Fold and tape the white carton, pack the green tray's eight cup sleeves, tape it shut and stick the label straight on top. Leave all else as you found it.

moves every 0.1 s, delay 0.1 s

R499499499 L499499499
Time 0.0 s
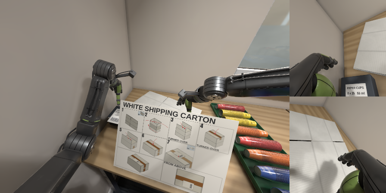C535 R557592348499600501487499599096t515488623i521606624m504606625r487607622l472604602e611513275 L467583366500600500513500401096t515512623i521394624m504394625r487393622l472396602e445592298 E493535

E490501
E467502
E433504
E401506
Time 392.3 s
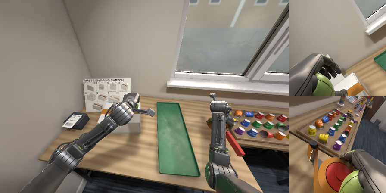C538 R625634352502597524600500492096t516490623i522610623m505607625r488603623l472601604e579625276 L492598352504589545492545411038t515480624i521427625m504427625r487426621l473424609e428609286 E495538

R499516497500499500500 L463495497492501497500
R498520496 L450495497489501496500
R498520496500499499500t497522502m500487501 L444497498488501495500
R499525497500499499500 L440500499490501495500
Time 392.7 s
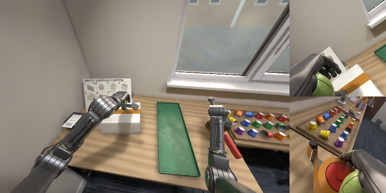C538 R625643351502597524600500493096t516490623i522610623m505607625r488603623l472601604e578627273 L476597351509594533494534406038t515480624i521427625m504427625r487426621l473424609e419608283 E495538

R499527498 L439502499491501496500
R499525499 L438506498492501497500e461491473
R500521499 L437509497494501498500
R500515498500500500500 L437512496
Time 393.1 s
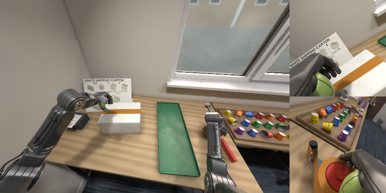C538 R625656351502597524600499494096t516490623i522610623m505607625r488603623l472601604e576630268 L446600350515597520493521402038t515480624i521427625m504427625r487426621l473424609e398604269 E495538

R499509498 L438515494499501499500
R499511498 L440517493500501500500
R500512498499500502500t498517503i499474506m500490501r501494501 L443519492502500501500
R500512498t499505501i499491503m500497500r500498501 L444520490504500502500
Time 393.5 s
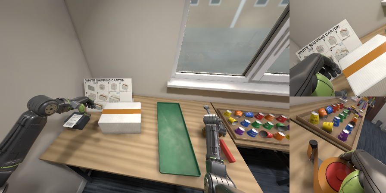C538 R626657352505597526600497494096t517490623i522610623m505607625r489603623l472601604e577631269 L423606349516597519492521402038t515480624i521427625m504427625r487426621l473424609e390602256 E495538

Rt500499500i500501499m500501499r500501500l500501500 L446521489505500502500
Rt500498500i499503498m500503498r500503499l500502499 L448521488506500502500e491498461
Rt500497499i499503497m500504497r500504497l500504498 L450521487507500503500e496501465
Rt499490495i499511492m499516489r500517489l500513491 L453520487508501504500e499503469
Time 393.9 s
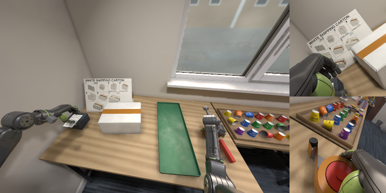C538 R626660351503597525600498494096t517483621i522615619m505610623r488606621l472602603e577631268 L395617343513595529491530405038t515480624i521427625m504427625r487426621l473424609e383600234 E495538

Rt500485489i499514488r500514491l500516488 L456519486509501504500e503506475
Rt500486489i499509492m499507495r499510494 L462518487508500503500
Rt497496496i500498501r499503498 L467516489507500503500
Rt498502501 L473513492507500503500
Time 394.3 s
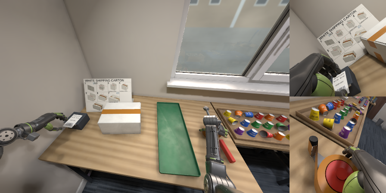C538 R626660351502597525600499494096t516469611i521625611m504622615r488621613l472618592e576631268 L377626338509591540489541409038t515480624i521427625m504427625r487426621l473424609e385604225 E495538

Rm500499501 L479511493506500503500
Rt500502501r500501500 L489506495503500502500
hold
hold
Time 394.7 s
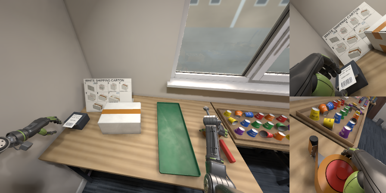C538 R626660351502597525600499494096t515472614i521621614m504622616r487622612l472618592e576631268 L371629337507589545488546412038t515480624i521427625m504427625r487426621l473424609e387607224 E495538

hold
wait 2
R501500499 L502498500
R502501500 L503498501
hold
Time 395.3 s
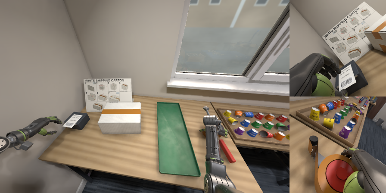C538 R626660351502597525600499494096t515473614i521621614m504621616r487622612l472618592e576631268 L372629337507589545488545412038t515480624i521427625m504427625r487426621l473424609e387607224 E495538

hold
R501499499 L501498499
hold
L500501499502500500500
L498511502508499499500
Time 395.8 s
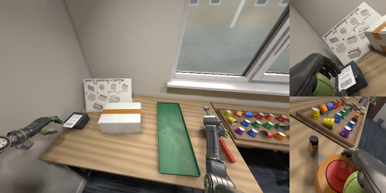C538 R626660351502597525600499494096t515473614i521621614m504621616r487622612l472618592e577631268 L372629337507589545488546412038t515480624i521427625m504427625r487426621l473424609e387607224 E495538

L495521505514498498500
L492527509516498498500
L490528514517500498500
L492527518517502498500
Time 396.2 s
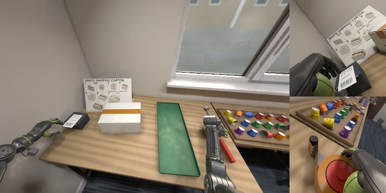C538 R626660351502597525600499494096t515473614i521621614m504621616r487622612l472618592e577631269 L369638341508578562491563423038t515480624i521427625m504427625r487426621l473424609e400620231 E495538

L495523521515503499500
L499516521509502500500
L502510518t500498500m500501500r500502500l500502500
L503505513t501494499i500503500m500502499
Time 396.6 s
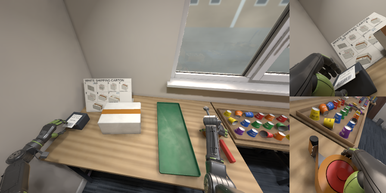C538 R626660351502597525600499494096t515473614i521621614m504621616r487622612l472618592e577631268 L367647351512565575490576436038t515480624i521427625m504427625r487426621l473424609e406622246 E495538

L502501509t500499500i500501500m500501500r500504500l500504500
L501499506t500495500i500503500m500502500
L501500503t500501500i500500501m500499500
Lt500494499i500504500m500502500
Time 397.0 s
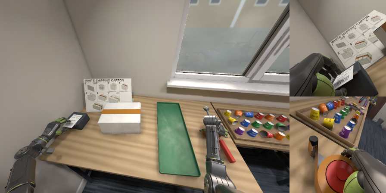C538 R626660351502597525600499494096t515473614i521621614m504621616r487622612l472618592e576631268 L368648355512565575490576435033t515476624i521428625m504428625r487430621l473428609e406621250 E495538

Lt500499500i500501500m500501500
Lt500494499i500503499m500502500r500504500l500504500
Lt500498501i500505500m500505500r500505500l500505500
Lr500505500l500505500
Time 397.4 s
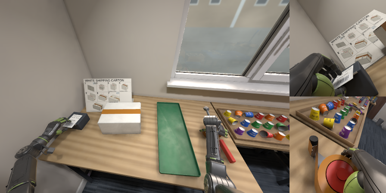C538 R626660351502597525600499494096t515473614i521621614m504621616r487622612l472618592e576631268 L368649355512566575490575435026t515471624i521432625m504430625r487432621l473430609e406621250 E495538

Lt500499501i500504500m500505500r500505500l500505500
Lt500496500i500505500m500505500r500505500l500505500
Lt500495500i500505500m500505500r500505500l500505500
Lt500495500i500505500m500505500r500505500l500506500
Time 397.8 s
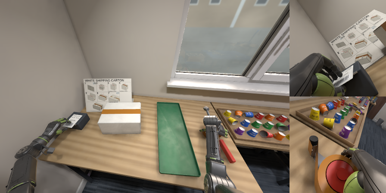C538 R626660351502597525600499494096t515473614i521621614m504621616r487622612l472618592e576631268 L368649355512566574490575435017t515469625i521438625m504437625r487439621l473437609e406621250 E495538

Lt500495500i500506500m500505500r500505500l500506500
Lt500495500i500505500m500505500r500505500l500506500
Lt500495500i500506500m500505500r500505500l500506500
Lt500495500i500502500m500505500r500505500
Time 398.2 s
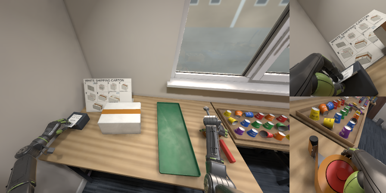C538 R626660351502597525600499494096t515473614i521621614m504621616r487622612l472618592e576631268 L368648355512566575490575435005t515463625i521444626m504443625r487445622l473444610e406621250 E495538

Lt500494500m500501500
Lt500495498i500505498m500502499r500501499l500503500
Lt501489496i499509497m500504498r501503499
Lt502484493i499512496m500506497r501504498
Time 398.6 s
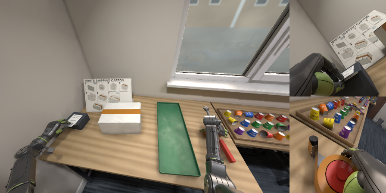C538 R626660351502597525600500494096t515473614i521621614m504621616r487622612l472618592e576631268 L368648355512565575490576435001t515460625i521445626m504444626r487447622l472448610e406621250 E495538

Lm500506497
L501501499t501485494i499512496l500501500
hold
hold
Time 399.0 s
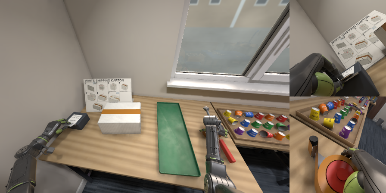C538 R626660351502597525600500494096t515473614i521621614m504621616r487622612l472618592e576631268 L368648355512565575490576436000t515458624i521446626m504446625r487447622l473450610e406621250 E495538

R500493499 L501498499
R500485499 L501494500
R501474499 L501489501
R501466499e507495508 L501483502
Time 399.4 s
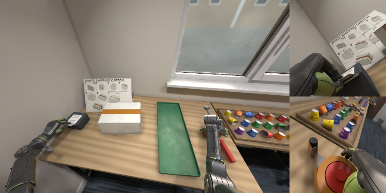C538 R626656351502597524600499494096t515473614i521621614m504621616r487622612l472618592e577630269 L368646356512566575490575435000t515458624i520447626m504447625r487448621l473450610e406621249 E495538

R501461499 L501476502501499500500
R499462500501498500500t500503502i500495503m500495503r500494504l500495505 L500470500503499500500
R492468502505489499500t500505504m500495504 L499464494505500499500
R485477503509480497500t500504503i500496503m500495503r500494504l500495504 L498461487506500499500e493499484
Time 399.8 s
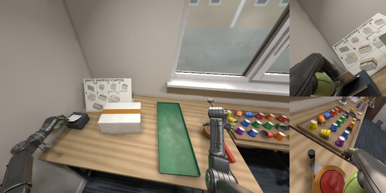C538 R625640351502596527600499497096t515474615i521619616m504619617r487619614l472615594e579628271 L368635356511564576491577437000t515458623i520447626m504446625r488450620l473450610e404621246 E495538

R480482504510476495500t500503502i500497503m500495504r500495503l500495504 L498460477506500499500e492500475
R477483506510475494500i500497502m500495503r500495503l500495503 L500461471504501499500
R474484508510475493500t500502501i500495503m500495503r500495503l500495504 L515467480501507501500
R471486509509476492500t500503501i500494503m500494503r500495503l500495503e508504479 L532472493498513503500
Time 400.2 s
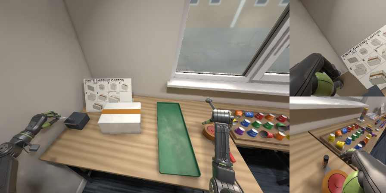C538 R615631355497592540594489533096t515478618i521614619m504613622r488612618l472608599e581632262 L368619347513558580490581443000t515458623i520447626m504446625r488450620l473450610e400620235 E495538

R468488510508476491500t500504502m500495503r500495503l500496503 L541476500496515504500
R467489511507476491500i500496503m500495502r500495502l500496503 L542477501496515505500
R465489510506476490500t500504503i500497502m500495501r500495501 L542478501496516505500
R462490509504476490500t500505503i500495503m500495501r500495500l500497501 L542480502496517505500
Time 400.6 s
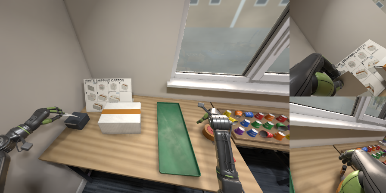C538 R600626360494587548573471562096t515482620i521609623m504606625r488606622l472604603e585632255 L386609347526564572472577442000t515458623i520447626m504446625r488450620l473450610e395616235 E495538

R460490509503477489500t500506502i500494502m500495500r500496500 L542483503495517505500
R459491509502477489500t500507503m500495500r500496500l500501500 L543485505495517506500e488484518
R458491508501478489500i500495501m500496500r500495500 L543487507495517506500e491484522
R457491507500478489500t500504501m500495500 L544489508495516506500e496487527
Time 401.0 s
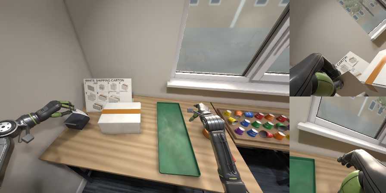C538 R582622364492587549541458581095t515489623i521599626m504600625r488600622l472603603e591630256 L405602349537572558451569446000t515458623i520447626m504446625r488450620l473450610e390609243 E495538

R455491506498478489500t500507501i500501499m500495500r500496500l500499501 L544491509496516506500e501489531
R454492505497478489500i500503498m500495500r500495500 L545493510495516505500
R455491504495478490500t500505500i500504498m500495500 L544495512495515505500
R454491503494478490500t500504500i500504498m500495500r500495500l500496502 L545496512495515506500t502487495i500511495
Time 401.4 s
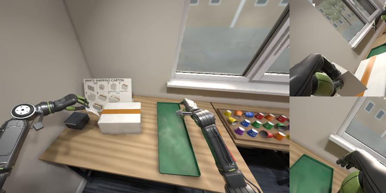C538 R562620366492590543505458590083t515497625i521595627m504594625r488594622l472602604e594625266 L425600353543580542433560455000t515458623i520447626m504446625r488450620l473450610e392604258 E495538

R454491502493479491500t500504500i500509498m500495500r500495500l500496502 L544497511495514506500
R455491501492480492500t500504500m500495500r500495500l500496502 L543498511496514505500
R456490500491480493500t500504500m500495500r500495500l500495502 L541499511496513505500
R458491500490481493500t500504500m500495500r500495500l500495502 L540500510496512505500
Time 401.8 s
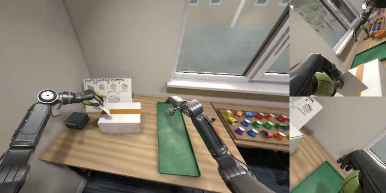C538 R541616367494595530470470591077t515502625i521601626m504588625r488588622l472596607e590618282 L444600357543586526420550468000t515458623i522448625m504446625r488450620l473450610e400600274 E495538

R461491499490483495500t500504500m500495500r500495500l500497501 L536500509496511505500
R464491498491484496500t500504500m500495500r500495500l500491501 L533500508496510504500
R469493498491486497500t500504500m500495500r500495500l500492501 L529500507497509504500
R473493498492488498500t500504500m500495500r500495500l500493501 L526499505497508504500
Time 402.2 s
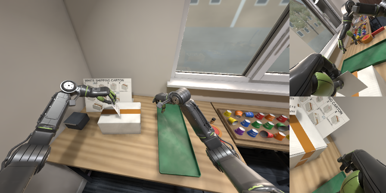C538 R524613366497599514446487583070t515506625i521602626m504581625r488582622l473587609e581610294 L459601361540590514412542478000t515458623i522448625m504446625r488450620l473450610e409595286 E495538

R477494498493490499500t500504500m500495500r500495500l500494500 L522499504497507503500
R482495499494493499500t500503500m500495500r500495500 L518499503498505502500
R490496499497496500500t500504500m500495500r500495500l500496500 L511499501499503501500
Rt500504500m500495500r500495500l500495500
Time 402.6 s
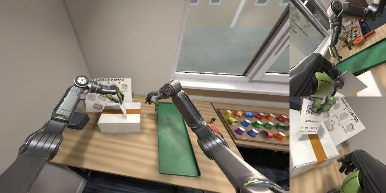C538 R515611365498600503435497576063t515511625i521602625m504575625r488576622l473579609e575606300 L468601363537593506409538486000t515458623i522448625m504446625r488450620l473450610e416592291 E495538

R501499498500500500500t500504500m500495500r500495500l500495500
Rt500504500m500495500r500495500l500495500
Rt500504500m500495500r500495500l500495500
Rt500504500m500495500r500495500l500495500
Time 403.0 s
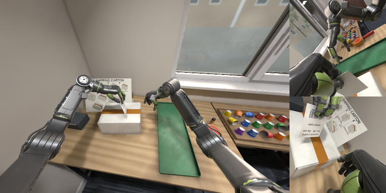C538 R515611365498600503435497576055t515515625i521602625m504569625r488569622l473574609e575606300 L468601363537593506409538486000t515458623i522448625m504446625r488450620l473450610e416592291 E495538

Rt500504500m500495500r500495500l500495500
Rt500504500m500495500r500495500l500495500 L500500499
Rt500505500m500495500r500495500l500495500
Rt500505500m500495500r500495500l500495500
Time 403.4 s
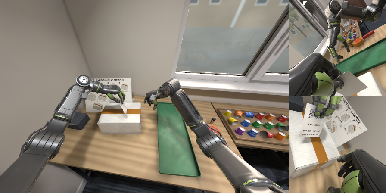C538 R515611365498600503435497576048t515520625i521602625m504563625r488564622l473568609e575606300 L468601363538593506409538486000t515458623i522448625m504446625r488450620l473450610e416592291 E495538

Rt500505500m500495500r500495500l500495500
Rt500505500m500495500r500495500l500495500
Rt500505500m500495500r500495500l500495500
Rt500505500m500494500r500495500l500495500 Lt503488495
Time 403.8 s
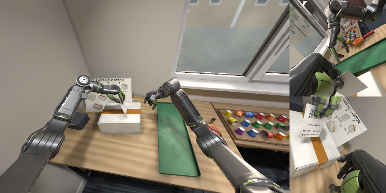C538 R515611365498600503435497576038t515526625i521602625m504556626r488557622l473561609e575606300 L468601363538593506409538486000t515458623i522448625m504446625r488450620l473450610e416592291 E495538

Rt500505500m500495500r500495500l500495500
Rt500505500l500495500 B500501500
Rt500505500l500496500 B504507497
Rt500505500 B511519491
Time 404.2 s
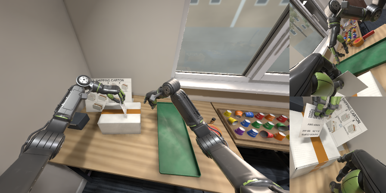C538 R515611365498600503435497576029t515532625i521602625m504551626r488551622l473555609e574606300 L467601363537593506409538486000t516458623i522448625m504446625r488450620l473450610e415592292 E495538

Rt500505500 L497500500500500500500 B518532485
Rt500505500 B524542481
Rt500505500 B528548479
Rt500505500 B529549478
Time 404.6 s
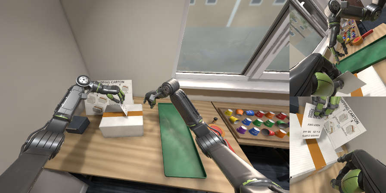C538 R514612366498600503435496576024t515537625i521602625m504551626r488551622l473553609e572606301 L466601364537593506408537486000t516458623i522448625m504446625r488450620l473450610e414592292 E495538

Rt500505498i500499500m500499499r499515500l499512501 B527547479
Rt501516493i500492502m500496497r500519500l500519500 B523540482
Rt499502500i500498500m499500500r500497500l500498500 B517530486
Rr500494500l501492499 B510517492
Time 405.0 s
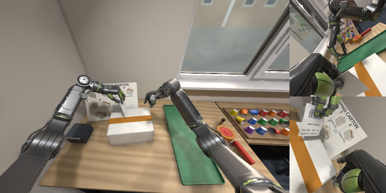C538 R516611365498600503435497576013t516545623i521597627m504550625r487563622l472563610e576606299 L468602363538592506409538486000t516458623i522448625m504446625r488450620l473450610e417592291 E495538

Rm500501501r500493499l501492499
Rt499497501r500494499l501495499
hold
Ri500506498m500500499r500498500l499499500
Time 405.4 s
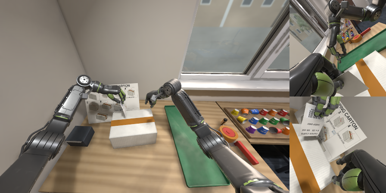C538 R516611365498600503435496576013t516545624i521594627m504550626r487554622l473555609e575606299 L468601363537593506408538486000t516458623i522448625m504446625r488450620l473450610e415592291 E495538

Rt501513494i500501500m500496498r500519500l500520500 L496500501
Rt503526486i500492501m501492496l500520500
Rt504533480i500485502m501490495
Rt502521486i500488501
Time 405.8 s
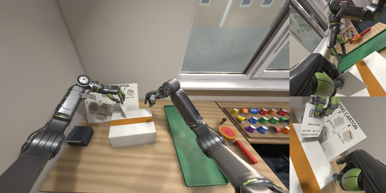C538 R515612365498600503435497576000t518561616i520590628m505546623r487569622l472571609e575606300 L468601363537593506409538486000t516458623i522448625m504446625r488450620l473450610e416592291 E495538

Rt496477511i501510497m499506503r500494500l500495500 Lt502488496i498512495m501505498
Rt496471515r500495500l500495500
Ri500510497r500494500l500495500
Ri500500499r500494500l500495500
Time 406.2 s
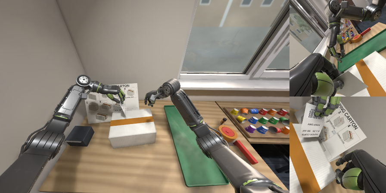C538 R515611365498600503435497576001t517555620i521593627m504547624r487567622l472569609e575606300 L468601363537593506408538486000t516458624i521448625m505447625r488450620l473450610e415592291 E495538

Ri500497500l500495500
Ri500496500r500494500l500495500
Rt499496501i500496500r500494500l500495500
Ri500496500r500494500l500495500
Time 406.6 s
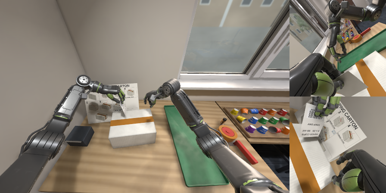C538 R515611365498600503435497576011t516545624i521592626m504550625r487560622l473563609e575606300 L468601363537593506408538486000t516458624i521448625m505447625r488450620l473450610e415592291 E495538

Ri500496500r500494500l500495500
Rt499499500i500496500r500494500l500495500
Ri500496500l500495500
Ri500496500l500496500
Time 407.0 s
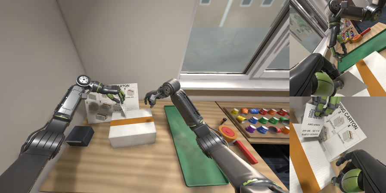C538 R515611365498600503435497576012t516542624i521587626m504550625r487552622l472557609e575606300 L468601363537593506408538486000t516458624i521448625m505447625r488450620l473450610e415592291 E495538

Ri500496500l500497500
Ri500496500
Ri500495500
Ri500495500
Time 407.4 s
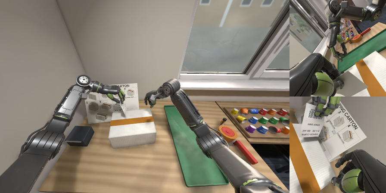C538 R515611365498600503435497576009t515542624i521582626m504550625r487551622l472553609e575606300 L468601363537593506408538486000t516458624i521448625m505447625r488450620l473450610e415592291 E495538

Ri500495500
Ri500495500
Ri500495500
Ri500494500
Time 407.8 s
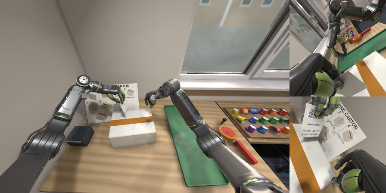C538 R515611365498600503435497576006t515542624i521575626m504550625r487551622l472553609e575606300 L468601363537593506408538486000t516458624i521448625m505447625r488450620l473450610e415592291 E495538

Ri500494500
hold
Rt499494501i500503501m500504501r500501500
Rt499479503i500517502m500514503r499510502l499504501
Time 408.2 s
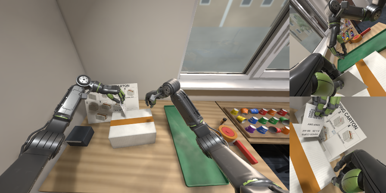C538 R515611365498600503435497576005t515541624i521570626m504551625r487551622l472553609e575606300 L468601363537593506408538486000t516458624i521448625m505447625r488450620l473450610e415592291 E495538

Rt500464503i500525501m499535504r499522504l497511502
Rt501460499i500530497m500543501r498543502l496533501
Rt501467496m501538497r500542498l500543494
Rt500479495r502530496l503535491
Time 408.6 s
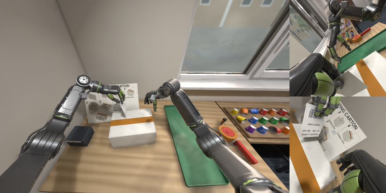C538 R515611365498600503435497576076t515503627i521600626m503590629r485584626l468576612e575606300 L468601363537593506408538486000t516458624i521448625m505447625r488450620l473450610e415592291 E495538

Rt500489497m500511497r502515497l501518493
Ri500501500r501507498l501509496
Rl500506497
Rm500501500
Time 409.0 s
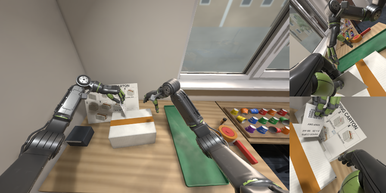C538 R515611365498600503435497576096t515488623i521606624m504606625r487607622l472603603e575606300 L468601363537593506408538486000t516458624i521448625m505447625r488450620l473450610e415592291 E495538

hold
hold
R499499499t500510501i500495501m500495500r500494500l501497502
R497500499
R497501498t500509501i500493501m500495500r500495500
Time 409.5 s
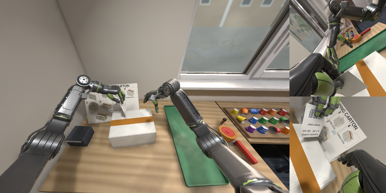C538 R515611365498600503435497576095t515493624i521602625m504604625r487603621l472603603e575606300 L468601363537593506408538486000t516458624i521448625m505447625r488450620l473450610e415592291 E495538

R497501498t500507500i500494500m500495500r500494500l500498501
R497500499t500507500i500495500m500495500r500494500l500497501
R497500499t500506500i500496500m500495500r500494500
R497501498t500507500i500495500m500495500r500494500l499500500
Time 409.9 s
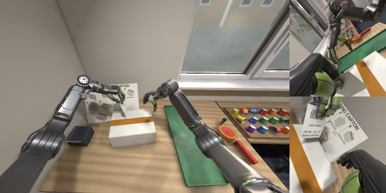C538 R513612365498600503435497576077t515504624i521595625m504597625r487595621l473599605e573606300 L468601363537593506408538486000t516458624i521448625m505447625r488450620l473450610e415592291 E495538

R497501498t500508500i500495500m500495500r500494500l500495503
R497501499t500507500i500496500m500495500r500494500l500484504
R497501499500501500500t500505500i500495500m500495500r500494500l500494502
R497500498t500504500i500495500m500495500r500494500l500498501
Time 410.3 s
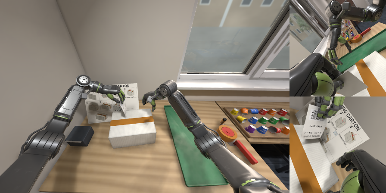C538 R511613365498600503435497576063t515512624i521589625m504590625r487588621l472587609e573606300 L468601363537593506408538486000t516458624i521448625m505447625r488450620l473450610e415592291 E495538

R497500498t500503500i500495500m500495500r500495500l500493501
R498501498t500503500i500495500m500495500r500495500l500491501
R498501499t500503500i500495500m500495500r500495500l500495500
R497500499t500503500i500495500m500495500r500495500l500497500
